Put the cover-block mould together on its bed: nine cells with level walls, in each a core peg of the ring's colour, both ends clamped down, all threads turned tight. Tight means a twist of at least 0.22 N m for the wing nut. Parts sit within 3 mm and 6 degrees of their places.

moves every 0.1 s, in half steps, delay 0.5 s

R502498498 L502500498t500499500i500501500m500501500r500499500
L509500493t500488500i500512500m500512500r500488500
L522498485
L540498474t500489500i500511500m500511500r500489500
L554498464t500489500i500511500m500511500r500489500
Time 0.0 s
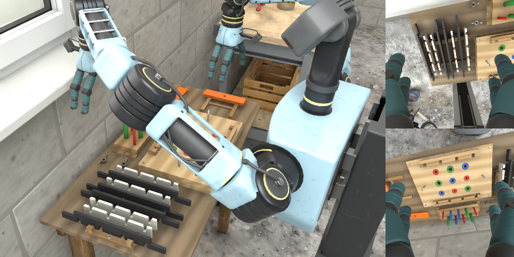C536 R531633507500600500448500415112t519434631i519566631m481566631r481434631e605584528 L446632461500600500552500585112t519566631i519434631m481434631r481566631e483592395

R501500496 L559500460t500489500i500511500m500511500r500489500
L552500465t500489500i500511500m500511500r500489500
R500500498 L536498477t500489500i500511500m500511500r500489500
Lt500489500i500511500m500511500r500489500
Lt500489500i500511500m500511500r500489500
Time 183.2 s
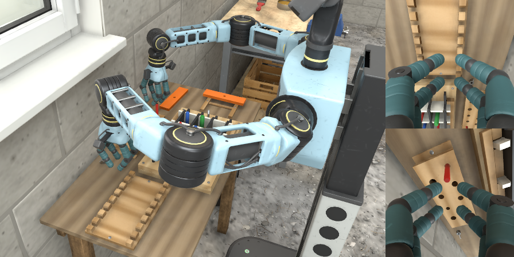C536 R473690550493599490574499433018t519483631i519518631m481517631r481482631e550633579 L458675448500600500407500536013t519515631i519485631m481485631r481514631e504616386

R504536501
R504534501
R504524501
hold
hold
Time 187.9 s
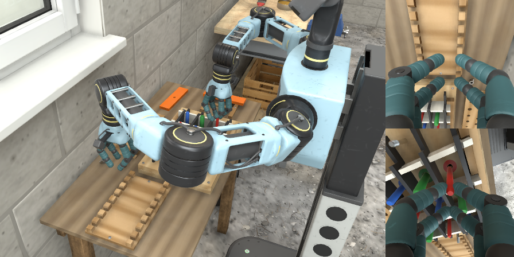C536 R527687524492599492574500433004t519491631i519511631m481505630r481495630e570629595 L458675448500600500407500536013t519515631i519485631m481485631r481514631e503616386

R502504500
R502508502498500500500
R502510502
R502510500
R502510500
R502508500
R502506500
hold
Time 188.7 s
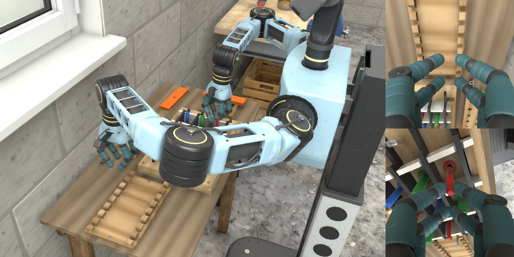C536 R527689524492599491574500433004t519491631i519511631m481505630r481495630e570630595 L458675448500600500407500536013t519515631i519485631m481485631r481514631e503616386

hold
R502502500
R502506500
R502510500
R502512500
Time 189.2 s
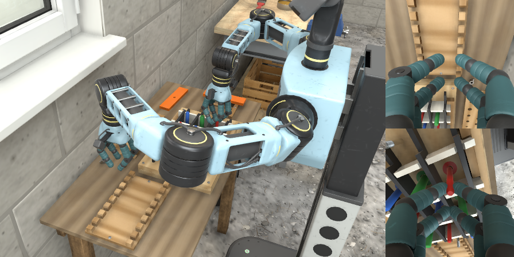C536 R527690524492599491574499433004t519491631i519511631m481505630r481495630e570631595 L458675448500600500407500536013t519515631i519485631m481485631r481514631e503616386

R502512500
R502512500
R504512499
hold
hold
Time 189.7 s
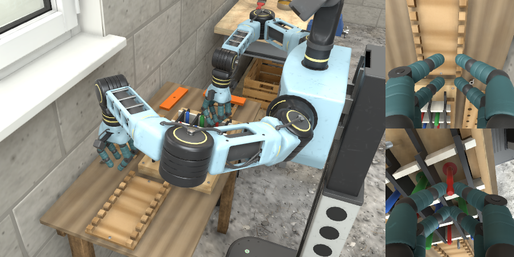C536 R527692524492599491574499433004t519491631i519511631m481505630r481495630e570632595 L458675448500600500407500536013t519515631i519485631m481485631r481514631e503616386

R502500500
hold
hold
hold
hold
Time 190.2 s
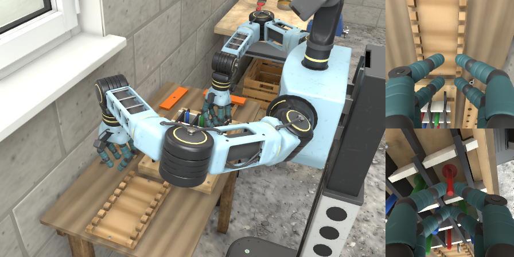C536 R527694524492599491574499433004t519491631i519511631m481505630r481495630e570633595 L458675448500600500407500536013t519515631i519485631m481485631r481514631e503616386

R502502500
hold
Ri500477488
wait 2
Rt500506498i500488495m500491496r500509496
Rt500501500i500501500m500499500r500499500
Rt500498500i500502500m500502500r500498500
Rt500496500i500504500m500504500r500496500
Rt500489500i500509500m500513500r500489500
Rt500476499i500522499m500524500r500477500
R502498500t500480500i500519500m500524501r500477501
hold
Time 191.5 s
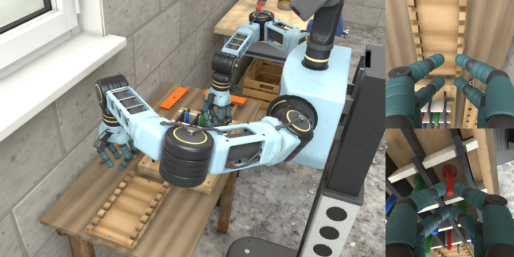C536 R527694524492599491574499433006t519490631i519512631m481506631r481493630e570633595 L458675448500600500407500536013t519515631i519485631m481485631r481514631e503616386

Rm500509500r500491500
hold
hold
hold
hold
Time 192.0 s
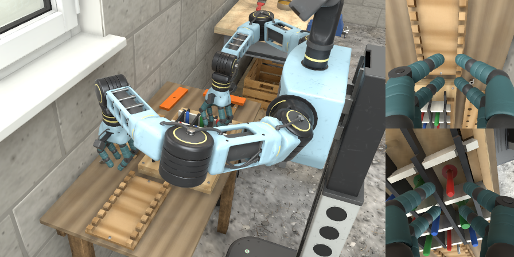C536 R527694524492599491574499433046t519468631i519531631m481528631r481472631e570633595 L458675448500600500407500536013t519515631i519485631m481485631r481514631e503616386

hold
R502492500
R502482500
R499468504
R494458511
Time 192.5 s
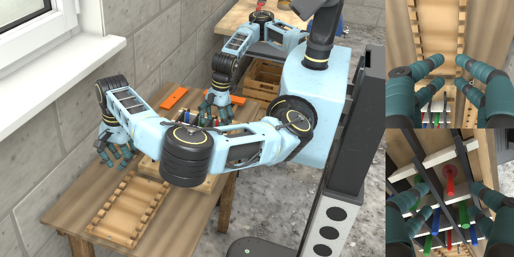C536 R527694524492599491574499433051t519466631i519534631m481534631r481466631e570633595 L458675448500600500407500536013t519515631i519485631m481485631r481514631e503616386

R480462535500496500500
R463474567502494498500e528484512
R447488595504490499500e534488515
R438494612504488499500
R434498617504488499500
R433500619505488497500
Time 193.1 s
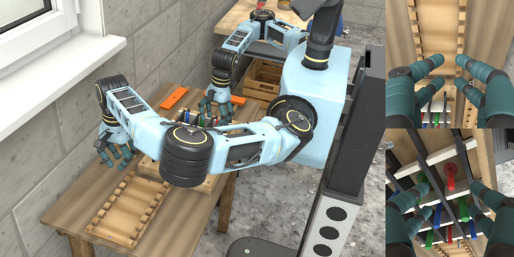C536 R527689525492599491574500433051t519466631i519534631m481534631r481466631e571630595 L458675448500600500407500536013t519515631i519485631m481485631r481514631e503616386

R433500619506488499500
R433500619506488499500
R433498619506488499500
R433498619506488499500
R433500619506488499500
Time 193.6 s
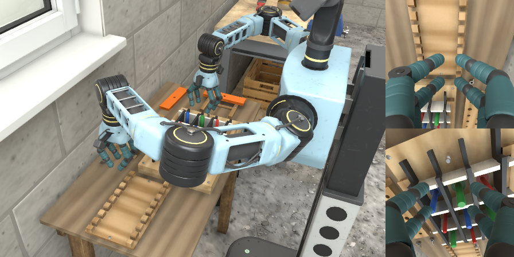C536 R515687545495600492579499439051t519466631i519534631m481534631r481466631e577629598 L458675448500600500407500536013t519515631i519485631m481485631r481514631e503616386

R433500619506488499500
R438512612508488499500
R444536599508488499500
R459566573508488499500
R477592543508488499500
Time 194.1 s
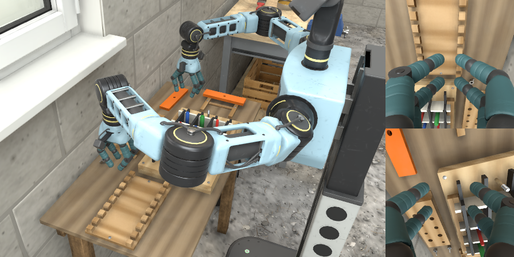C536 R500687570497600494584499446051t519466631i519534631m481534631r481466631e574629597 L458675448500600500407500536013t519515631i519485631m481485631r481514631e503616386

R491596519506490499500
R499584504
R502558498
R502532498
hold
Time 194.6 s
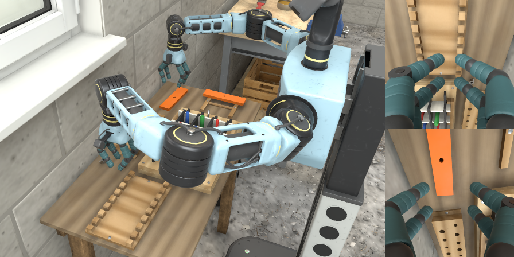C536 R488693591500600498589499454051t519466631i519534631m481534631r481466631e565633592 L458675448500600500407500536013t519515631i519485631m481485631r481514631e504616386

hold
hold
hold
R501514496
R501530494
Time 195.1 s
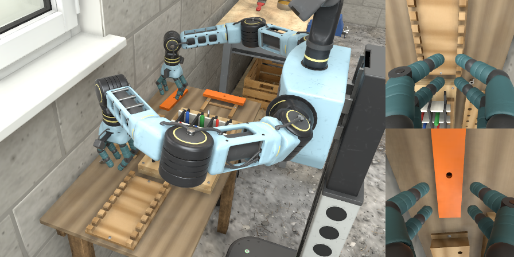C536 R487707592500600500590500457051t519466631i519534631m481534631r481466631e563638590 L458675448500600500407500536013t519515631i519485631m481485631r481514631e504616386

R501542496
R500542498e490512488
R502530498
R502514498502500502500
hold
hold
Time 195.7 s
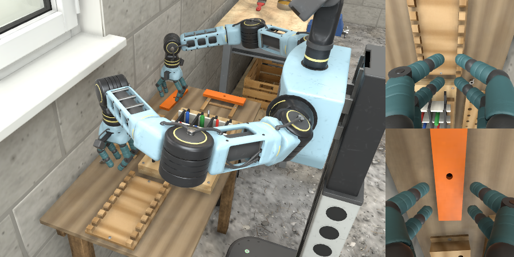C536 R487711592500600500590500457051t519466631i519534631m481534631r481466631e562640589 L458675448500600500407500536013t519515631i519485631m481485631r481514631e504616386

hold
Rt500505500i500495500m500495500r500505500
hold
Rt500505500i500495500r500505500
Rt500504500i500495500m500495500r500504500
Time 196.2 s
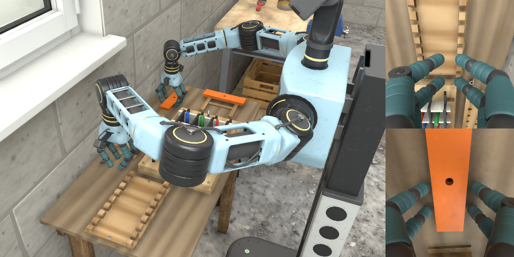C536 R487715592500600500590500457051t519466631i519534631m481534631r481466631e562640589 L458675448500600500407500536013t519515631i519485631m481485631r481514631e503616386

Rt500504499i500494499m500494499r500506499
Rt500509497i500485496m500485496r500515496
Rt500515496i500477493m500477493r500522493
Ri500477493m500477493r500522493
hold
hold
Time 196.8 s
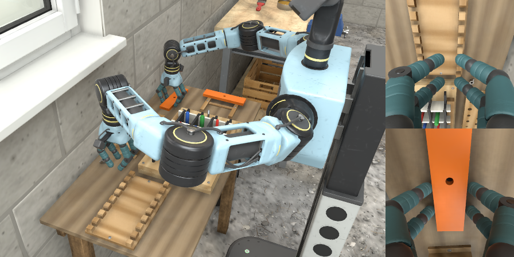C536 R487715592500600500590501457041t519472631i519529631m481529631r481472631e562640589 L458675448500600500407500536013t519515631i519485631m481485631r481514631e503616386

R502478500
R502454500500498500500
R502420500500488500500
R502394498500476500500
R503374492500464500500
R507374481500456500500
R510400445500450500500
R518434410500448500500
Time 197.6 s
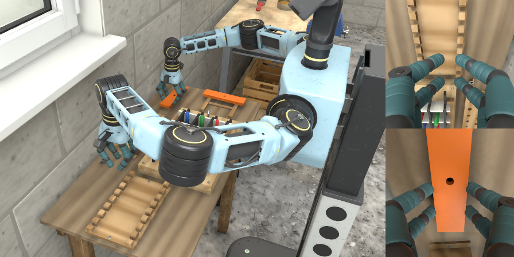C536 R487710592500600500591500458038t519473630i519528631m481528631r481473630e563638590 L458675448500600500407500536013t519515631i519485631m481485631r481514631e504616386

R522466384500450498500
R524484370500450498500
R525494364500452498500
R525498362500452500500
R525500362498452500500e471496479
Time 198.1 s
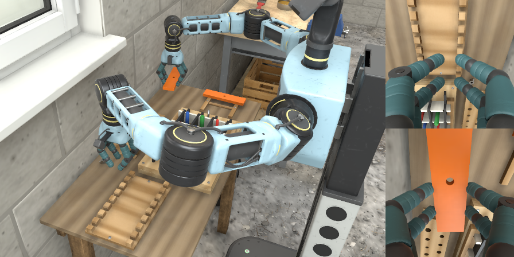C536 R488688585499600500599501488038t519473630i519528631m481528631r481473630e565629592 L458675448500600500407500536013t519515631i519485631m481485631r481514631e504616386

R525500362498452500500e462492472
R525498362498452498500
R525498362500454500500
R527498364500454500500
R527498364498454500500
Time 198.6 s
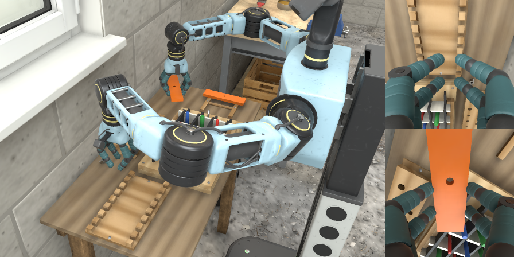C536 R493686557499600501597501523038t519473630i519528631m481528631r481473630e563628590 L458675448500600500407500536013t519515631i519485631m481485631r481514631e503616386

R527498364498452500500
R527498364498452500500
R524498366500454500500
R524498366500454500500
R524498366498454500500
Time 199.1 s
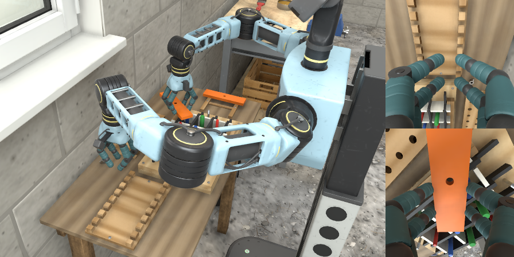C536 R497686529499600500584500554038t519473630i519528631m481528631r481473630e553627582 L458675448500600500407500536013t519515631i519485631m481485631r481514631e504616386

R526500368498454500500
R525508378498454502500
R522518394498456502500
R517530430498466502500
R510538463500480500500
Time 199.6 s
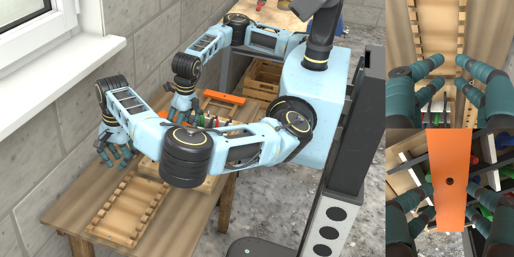C536 R502686501500600500561500579038t519473630i519528631m481528631r481473630e541628566 L458675448500600500407500536013t519515631i519485631m481485631r481514631e504616386

R504530488500490502500
hold
hold
hold
hold
